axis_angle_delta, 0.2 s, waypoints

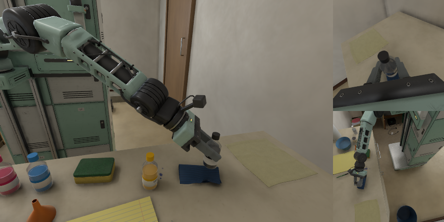R 722 583 892, 35 73 -59, 90 -44 0, 37. Camera 1020 348 1166, -87 27 -42, 28 96 5

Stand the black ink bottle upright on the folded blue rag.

position: 0.2 0.3 0.0; rotation: 0.48 -0.68 -0.56 0.3; gripper: 2.9
